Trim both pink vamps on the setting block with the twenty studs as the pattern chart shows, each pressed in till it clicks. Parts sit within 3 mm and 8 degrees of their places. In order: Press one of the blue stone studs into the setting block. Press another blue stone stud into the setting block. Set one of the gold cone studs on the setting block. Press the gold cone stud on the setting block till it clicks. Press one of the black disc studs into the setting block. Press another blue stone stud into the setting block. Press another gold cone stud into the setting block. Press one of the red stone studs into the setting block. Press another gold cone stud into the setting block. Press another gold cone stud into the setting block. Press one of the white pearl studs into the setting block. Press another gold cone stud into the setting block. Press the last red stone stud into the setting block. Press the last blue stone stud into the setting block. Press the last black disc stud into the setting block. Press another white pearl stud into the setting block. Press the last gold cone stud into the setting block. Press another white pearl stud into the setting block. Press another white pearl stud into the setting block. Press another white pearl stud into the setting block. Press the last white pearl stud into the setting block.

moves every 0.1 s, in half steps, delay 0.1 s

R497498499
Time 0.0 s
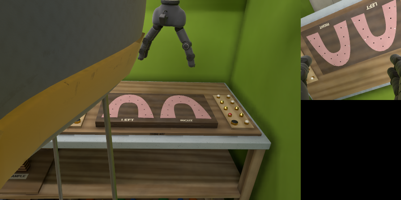C528 R517564454500600500408500539152t500408677i515590678m485590678e596461384

B499504500
B495515500
B491529500
B487541500
B484550499
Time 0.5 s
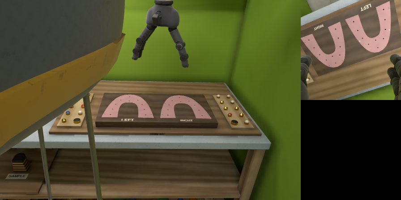C528 R509565455499600500408499539152t500408677i515590678m485590678e589461385

B482555499
B482555500
B483551500
B486543500
B490532500
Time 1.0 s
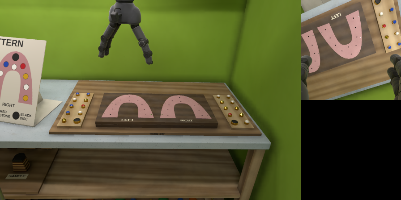C528 R481564458500600499408500539152t500408677i515590678m485590678e560461387

B495517500
hold
hold
hold
hold
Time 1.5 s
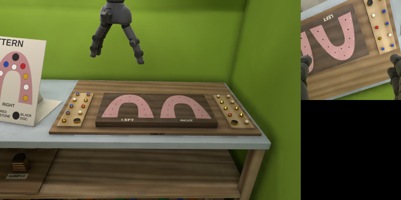C528 R474565459500600499408500539152t500408677i515590678m485590678e552461388

hold
hold
hold
hold
R499498498
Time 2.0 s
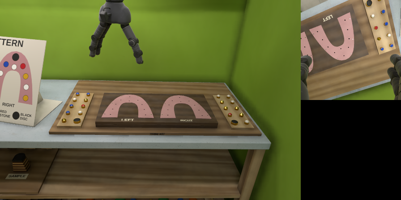C528 R473564459500600499408500539152t500408677i515590678m485590678e551461388

hold
hold
hold
hold
hold
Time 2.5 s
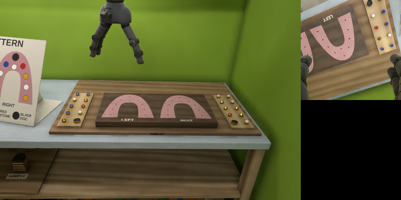C528 R473564459500600499408500539152t500408677i515590678m485590678e551461388

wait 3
Rt500501500i500499500m500499500
R494498501500498500500t500509500i500491500m500491500e497494504
R489500501500496500500t500512500i500488500m500488500e494482510
R482502504500494500500t500511500i500489500m500489500e489478514
R477504507500490500500t500509499i500490499m500490499e486482516
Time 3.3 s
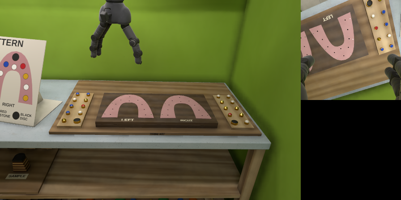C528 R473564459500600499408500538149t500413677i515585679m485585679e551459389

R470506511502486499500t500507500i500489500m500489500e475476526
R463512511500484500500t500506500i500489500m500489500e468470531
R460516513500482500500t500506500i500489500m500489500e465464533
R456520515500478500500t500507500i500489500m500489500e458464536
R452524517502478499500t500507500i500489500m500489500e451460540
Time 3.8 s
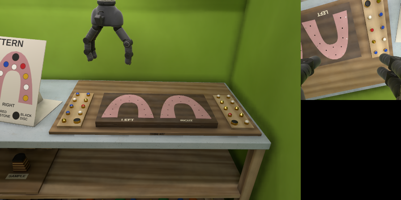C528 R465568462500600499403500526116t500428677i515566678m485566678e544451397

R451526518503476501500t500508500i500489500m500489500e450472538
R448528517501476502500t500508500i500488500m500488500e451498533
R448532517500476500500t500509500i500488497m500488497e453516527
R448536517500474500500t500509500i500488492m500488492e448524530
R447536519503474501500t500509500i500488486m500488486
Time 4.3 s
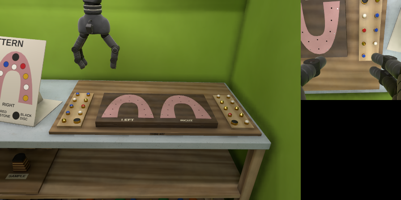C528 R452576467500600499400500504087t500439677i515549678m485549678e530446407

R447538519503476501500t500509500i500488485m500488485e452536524
R448536517502476499500t500510495i500490489m500490489e455542518
R452536515502476499500t500512490i500490495m500490495
R456534515502478499500t500512485i500491498m500491498
R460532513500482500500t500512486i500494500m500494500
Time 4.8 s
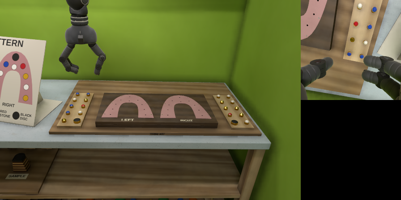C528 R439587472500600500402500480053t500455673i515531661m485531661e516454413

R463528511500484500500t500510491i500495500m500495500
R469524509503486501500t500508496
R475518508503488501500t500506499
R482512504502492499500t500505500
R487506502502494499500t500506500
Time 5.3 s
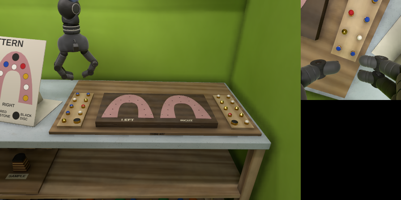C528 R430595475500600500406500466030t500470659i515523660m485523660e507459416

R491502500t500504499i500498499m500498499
Rt500503500i500499500m500499500
R497498499t500501499i500498499m500498499
Rt500501500i500501500m500501500
Ri500501500m500501500
hold
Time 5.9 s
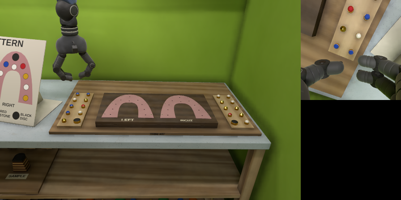C528 R429596476500600500407500463023t500476658i515522660m485522660e505459417

R495496498
hold
R495496498
hold
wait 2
R497524499
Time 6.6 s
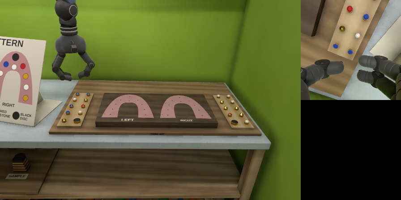C528 R428595476500600500407500463024t500476658i515523660m485523660e505459417

R497550499
R497558499e479538502
R498546501
R499530498500500500500
R499516498
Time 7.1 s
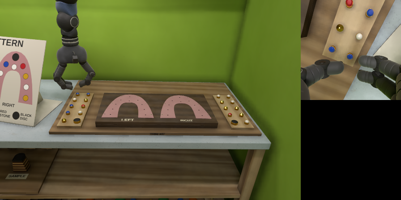C528 R428605476500600500407500463024t500476658i515523660m485523660e502466417

hold
hold
hold
R497510499t500505500i500495500m500495500
R498520501
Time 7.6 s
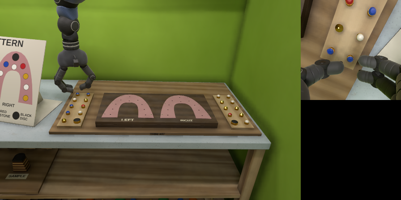C528 R428609476500600500407500463024t500476658i515523660m485523660e501468417

R497520499
R497512499t500503500i500495500m500495500
Rt500503500i500495500m500495500
R499500498
Rt500503500i500495500m500495500
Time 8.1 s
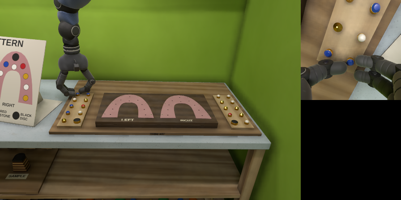C528 R428613476500600500407500463011t500482658i515516660m485516660e500471416

Rt500503500i500495500m500495500
Rt500499500i500499500m500495500
Ri500500499m500495500
Rt500501499i500498499m500500499
Rt500503499i500498499m500501499
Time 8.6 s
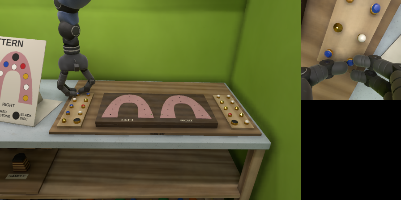C528 R428613476500600500407500463005t500483659i515513660m485509660e500471416

hold
hold
R497480499i500497499
R499462498
R512448496
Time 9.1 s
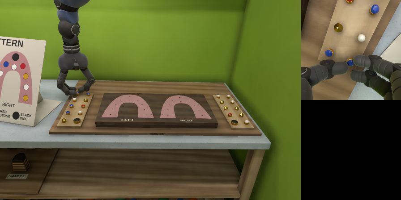C528 R429611476500600500407500463005t500484659i515513660m485510659e501470416

R529448490
R562460485e556466486
R589478476e573472475
R605490473e582482467
R606496475e578486464
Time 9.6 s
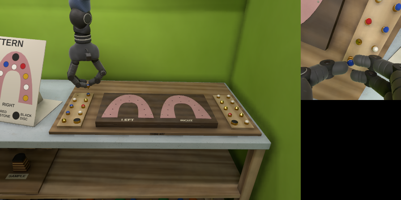C528 R444601472500600500407500463005t500484659i515513661m485510659e514461413

R605498473
R602498472
R603496474
R601498475
R596500477e557488461
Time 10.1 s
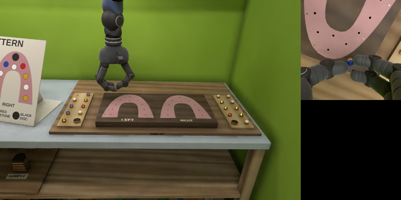C528 R473601466500600500407500463005t500484659i515513661m485510659e536457402

R583502479499500498500
R565510482
R545516487
R523518493
R507514496
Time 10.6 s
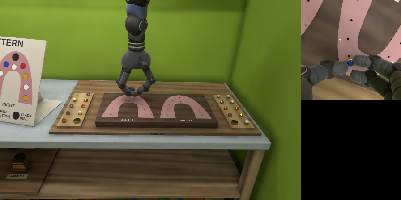C528 R490604461500600500407500463005t500484659i515513661m485510659e548456393

hold
hold
hold
hold
R497500499
R498504501
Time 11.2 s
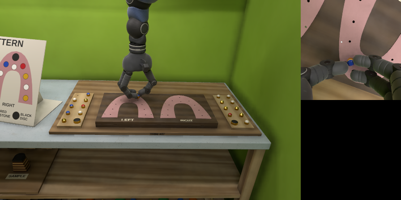C528 R492606461500600500407500463005t500484659i515513661m485510659e548457392

R498506501
R497506499
hold
R497500499
hold
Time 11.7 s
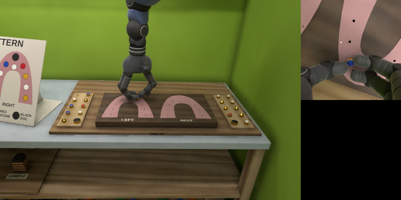C528 R492608461500600500407500463005t500484659i515513661m485510659e548458392

hold
R497500499t500503499i500495497m500499500
R497504499t500507496i500492495m500495498
R499508498t500512493i500488493m500491496
R497508499t500514491i500486492m500490495
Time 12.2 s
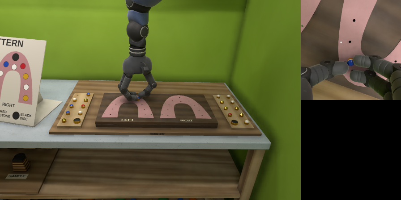C528 R492609461500600500407500463004t500484659i515513660m485508658e547459393

R496508497t500515492i500485492
R496510497i500484492
R496512497
Rm500499500
Rt500515491i500484493
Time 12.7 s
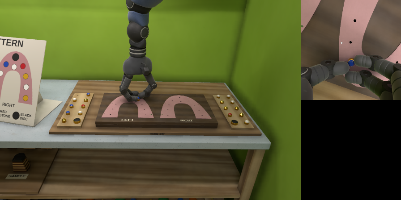C528 R492609461500600500407500463000t500485658i515515660m485500654e547460393

R495512498
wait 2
R495508498t500507496i500492497
R495504498t500499500i500499500m500499500
R495500498t500498500i500501500m500502500
R495494498t500497500i500503500m500503500
R496478497t500496500i500505500m500505500
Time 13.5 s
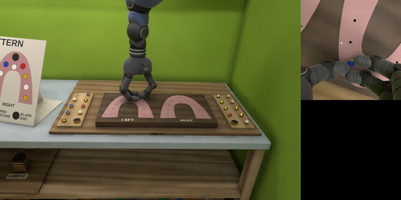C528 R492609461500600500407500463000t500484658i515514660m485500655e547460393

R493464495t500493500i500508500m500514502e504476500
R472466489500494500500t500493500i500507500m500518504
R446474480500488500500t500495500i500504500m500516504
R419488471500486500500t500498500m500510503
R401494466500484500500m500505502
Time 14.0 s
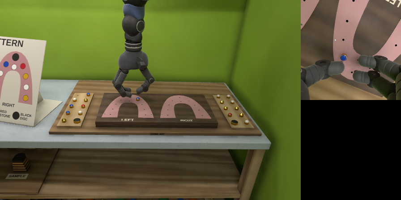C528 R486603459500600500409500459021t500476658i515523660m485517658e547455393

R395498463500482500500e458508532
R395498463500482500500e454504534
R397498462500482500500
R396500460500482500500m500501500
R396500460498482501500
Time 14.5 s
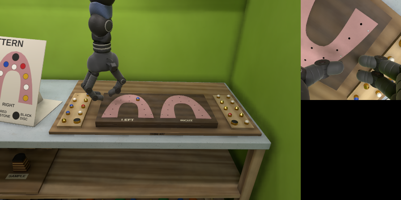C528 R462603451500600500415500447024t500476658i515523660m485522660e536456401

R397498464498482501500
R404500467500482500500
R414506471500482500500e443514528
R435518476500484500500e451518522
R456526484500488500500e462522514
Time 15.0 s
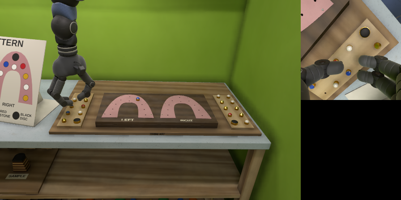C528 R434604440500600500427500432024t500476658i515523660m485522660e521460410

R479524488500494500500
R491514495500496500500
R497506499
hold
R497498499
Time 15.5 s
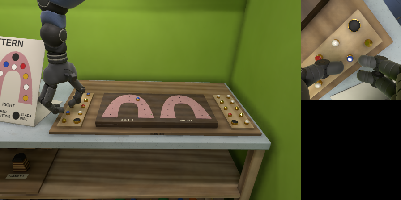C528 R429609438500600500431500427024t500476658i515523660m485522660e515464412

hold
R497500499t500504500i500496500m500496500
R500510500t500505500i500495500m500495500
R500520500i500495500
R499518498t500504500i500495500m500495500
R497512499i500495500m500495500
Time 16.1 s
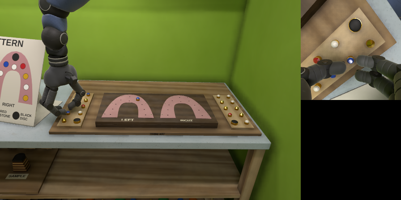C528 R429612438500600500431500427015t500480658i515518660m485518660e515465412

Rt500503500i500495500m500495500
R497500499t500503500i500495500m500495500
Rt500504500i500495500m500495500
Rt500499500i500499500m500495500
Ri500500499m500495500
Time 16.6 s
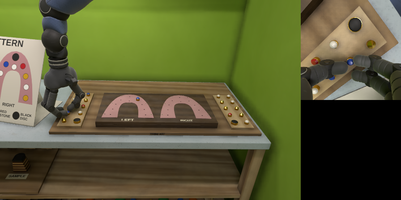C528 R429613438500600500431500427006t500483659i515513661m485511660e515467411

Rt500502499i500498499m500500499
Rt500503499i500497499m500501500
hold
hold
R497482499
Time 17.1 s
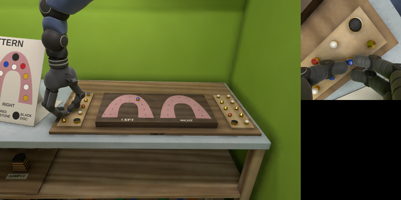C528 R429613438500600500431500427005t500483659i515513661m485509660e515467411

R499464498
R511450499
R525448501e532458493
R555460504e549460482
R580478503e565470470
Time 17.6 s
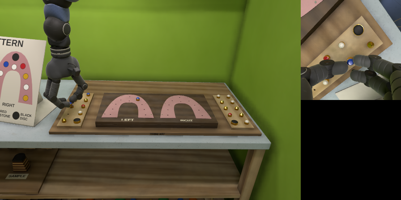C528 R433603438500600501431501427005t500484659i515513661m485510660e519460411

R594490505e571478463
R597496506e571486458
R597498506e566486458
R597498506e564486458
R595496507e561486457
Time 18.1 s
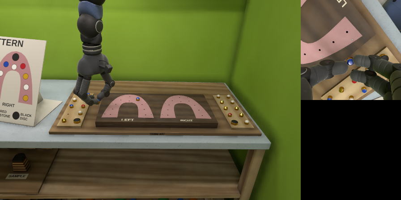C528 R459601440500600500431500427005t500484659i515513661m485510660e537454401

R597496506e558486456
R597498506e553482458
R594500505
R588500506e548500457
R578502504e550522448
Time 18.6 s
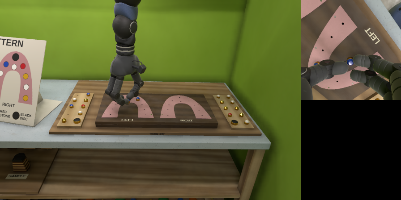C528 R485602442500600500431500427005t500484659i515513661m485510660e552449390

R559510502e536530460
R543518501e518524478
R519518502
R506512499
R499504498
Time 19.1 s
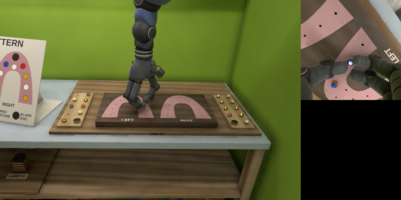C528 R497605443500600500431500427005t500484659i515513661m485510660e559454382

hold
hold
R497500499
R496502500
R496504500
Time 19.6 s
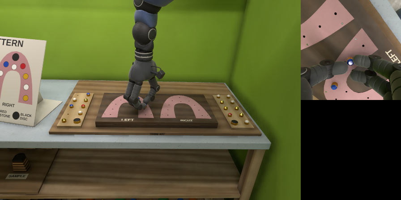C528 R498606443500600500431500427005t500484659i515513661m485510660e559454382

R497506499
hold
Ri500496497
hold
R497498499
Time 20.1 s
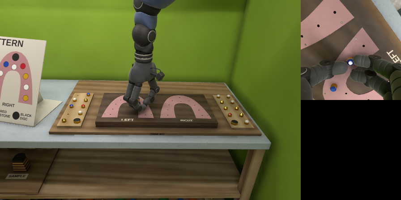C528 R497608443500600500431500427005t500483659i515513661m485510660e559456382

Rt500503498i500495497m500499499
R497502499t500508496i500492496m500495497
R497504499t500513493i500488494m500491495
R497506499t500515490i500486492m500491494
R497506499t500516490i500484491m500493496
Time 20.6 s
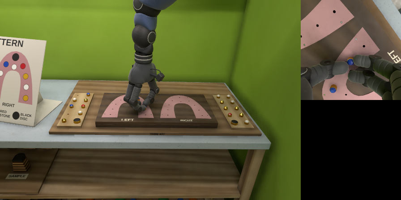C528 R497609443500600500431500427002t500484659i515514661m485504656e559456382

R496510497t500515491i500483491
R496512497m500498500
hold
R496512497t500516491i500484493
hold
hold
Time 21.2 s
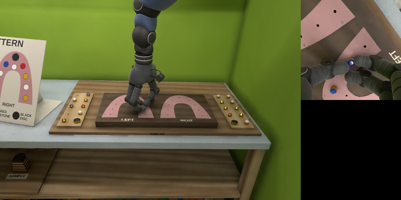C528 R498609443500600500431500427000t500485659i515515660m485500654e558457382

R496508495t500508496i500491497
R496504495t500499500i500499500m500499500
R496500495t500498500i500501500m500502500
R496494495t500497500i500503500m500503500
R496478497t500496500i500505500m500505500
R492464497t500492500i500508500m500514502
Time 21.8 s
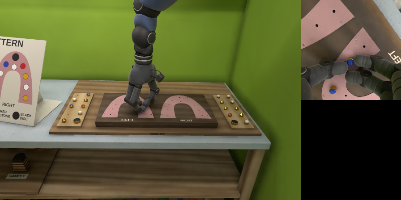C528 R497609443500600500431500427003t500483659i515516661m485501654e559457382

R470466493m500518504
R441478484t500496500m500516505e481496520
R413488478m500510504e470504530
R396494473m500505502e460514537
R387496473m500503501e453522541
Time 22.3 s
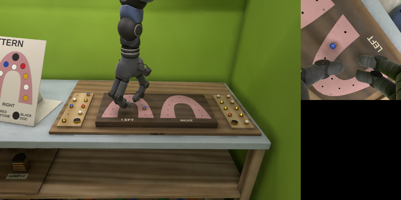C528 R484603439500600500431500427023t500476659i515523661m485520660e556454385

R386498471e448520543
R388498471
R387500469
R387498471
R388498472e434526542
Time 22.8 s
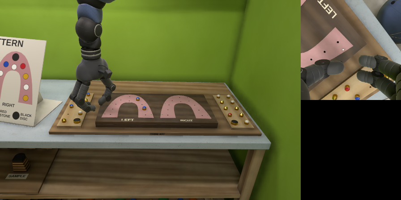C528 R454603432500600500431500428024t500476659i515523661m485522660e541459397

R396502475e434524539
R408506476e441522534
R432516480
R454524487
R474526493
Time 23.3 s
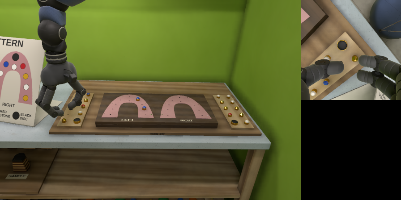C528 R431606426501600500431500427024t500476659i515523661m485522660e524466407

R489518496
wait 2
R497498499
hold
R497500499t500505500i500495500m500496500
R497510499t500506500i500494500m500495500
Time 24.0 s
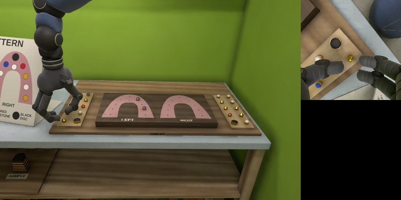C528 R429609425500600500431500427024t500476659i515523661m485522660e521470408

R497520499m500495500
R497518499t500504500i500494500m500495500
R498510501i500494500m500495500
R497504499t500503500i500494500m500495500
Rt500503500i500494500m500495500
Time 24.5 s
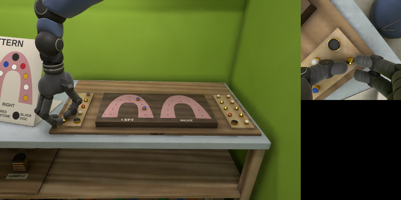C528 R429613425500600500431500427011t500482659i515516661m485516660e521473407

Rt500499499i500499499m500495500
Rt500499499m500495500
Rt500501499i500498499m500500499
Rt500503499i500497499m500500499
hold
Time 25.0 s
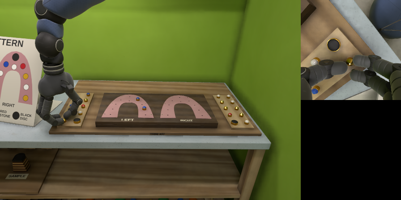C528 R429613425500600500431500427006t500482659i515512660m485509660e521473407

hold
R497482499
R500464500i500496498
R510450502e520462499
R529448504e532456493
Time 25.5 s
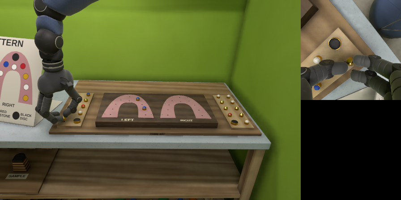C528 R429610425500600500431500427006t500483659i515513661m485510659e522471407

R558460509e554460478
R586478516e571470463
R600490518e576474456
R602496517e570476457
R593500517
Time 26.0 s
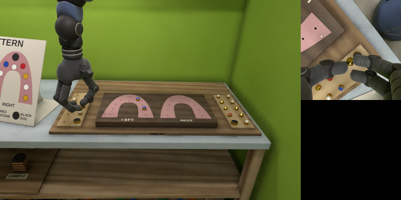C528 R447601429500600500431500427006t500483659i515513661m485510659e536461401

R579504515
R561510510
R542516508
R522518505
R507514501
